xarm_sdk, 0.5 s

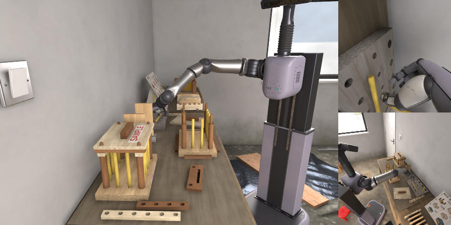R 537 -506 89, -49 -45 -75, 68 -73 0, 10, tips 13 23 104, 13 55 105, 5 37 62, -8 33 55. Base. Camera 1242 583 483, -57 -77 -28, -80 60 -2
arm.set_servo_cartesian([536.8, -505.7, 88.9, -179.6, 41.6, 43.4])
arm.set_gripper_position(108)
arm.move_thumb(12.6, 23.1, 104.0)
arm.move_index(13.0, 54.8, 104.6)
arm.move_middle(5.1, 37.0, 61.7)
arm.move_ring(-8.4, 33.4, 55.0)
base.move(0.0, 0.0, 0.0)

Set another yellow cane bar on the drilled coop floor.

arm.set_servo_cartesian([537.0, -505.8, 77.1, -179.9, 41.6, 43.3])
arm.set_gripper_position(129)
arm.move_thumb(12.6, 21.8, 104.2)
arm.move_index(12.9, 56.4, 104.7)
arm.move_middle(5.1, 37.2, 62.3)
arm.move_ring(-8.4, 33.9, 56.0)
base.move(0.1, -0.2, 0.0)
